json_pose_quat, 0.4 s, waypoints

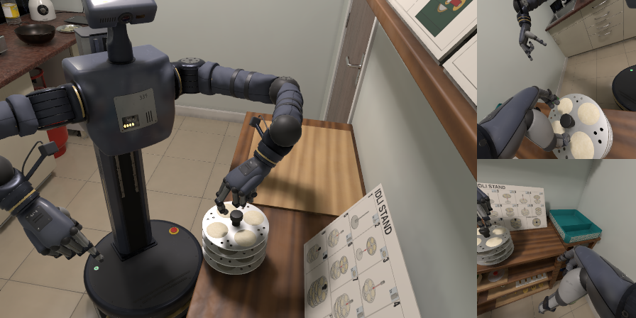R 483 -287 1021, -4 45 -89, 100 8 0, 64, tips 17 -7 125, 15 99 126, 6 44 74, -10 40 66, -21 37 55. L 552 58 1002, 0 0 -100, 16 99 0, 60, tips 16 -9 124, 24 -84 125, 6 -84 125, -10 -41 62, -21 -39 57. Base. Camera 1060 -374 1617, -62 52 -58, 61 79 5
{"right": {"position": [0.483, -0.287, 1.021], "rotation": [0.172, -0.658, -0.716, -0.159], "gripper": 0.064, "thumb": [0.017, -0.007, 0.125], "index": [0.015, 0.099, 0.126], "middle": [0.006, 0.044, 0.074], "ring": [-0.010, 0.040, 0.066], "little": [-0.021, 0.037, 0.055]}, "left": {"position": [0.552, 0.058, 1.002], "rotation": [0.002, -0.079, -0.997, -0.002], "gripper": 0.060, "thumb": [0.016, -0.009, 0.124], "index": [0.024, -0.084, 0.125], "middle": [0.006, -0.084, 0.125], "ring": [-0.010, -0.041, 0.062], "little": [-0.021, -0.039, 0.057]}, "base": [0.000, 0.000, 0.000]}

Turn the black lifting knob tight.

{"right": {"gripper": 0.063, "middle": [0.006, 0.044, 0.075], "little": [-0.021, 0.037, 0.054]}, "left": {"position": [0.537, 0.057, 1.037], "rotation": [0.003, 0.066, -0.998, 0.002], "index": [0.024, -0.085, 0.125], "middle": [0.006, -0.084, 0.126], "ring": [-0.010, -0.041, 0.064], "little": [-0.021, -0.039, 0.059]}}
